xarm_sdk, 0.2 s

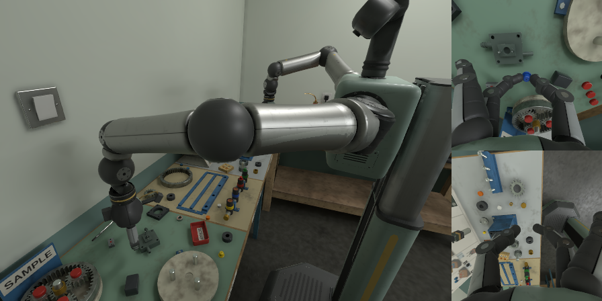R 471 -363 175, 0 -1 -100, -98 -18 0, 20, tips 0 -20 145, 23 103 129, 0 18 147, -23 102 129. L 543 525 66, -2 -1 -100, -86 52 1, 10, tips 0 14 145, 23 -94 137, 0 -13 147, -23 -99 133. Base. Camera 120 790 553, 43 -80 -42, -88 -48 3
right.set_servo_cartesian([470.9, -363.1, 175.3, 179.9, -0.4, -79.8])
right.set_gripper_position(137)
right.move_thumb(0.0, -19.9, 144.7)
right.move_index(23.0, 102.6, 128.8)
right.move_middle(0.0, 18.2, 146.5)
right.move_ring(-23.0, 102.4, 129.1)
left.set_servo_cartesian([543.0, 525.1, 66.1, 179.5, -1.1, -121.1])
left.set_gripper_position(64)
left.move_thumb(0.0, 14.0, 144.8)
left.move_index(23.0, -93.6, 136.7)
left.move_middle(0.0, -13.2, 146.6)
left.move_ring(-23.0, -98.6, 132.8)
base.move(0.0, 0.0, 0.0)

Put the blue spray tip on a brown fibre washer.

right.set_servo_cartesian([470.5, -363.4, 175.3, 179.9, -0.3, -79.8])
right.set_gripper_position(139)
right.move_thumb(0.0, -20.0, 144.7)
right.move_middle(0.0, 18.8, 146.5)
right.move_ring(-23.0, 102.4, 129.0)
left.set_servo_cartesian([524.2, 476.9, 88.3, 179.0, -2.1, -122.1])
left.set_gripper_position(0)
left.move_thumb(0.0, 12.5, 144.1)
left.move_index(23.0, -98.7, 132.0)
left.move_middle(0.0, -9.4, 144.9)
left.move_ring(-23.0, -98.6, 132.9)
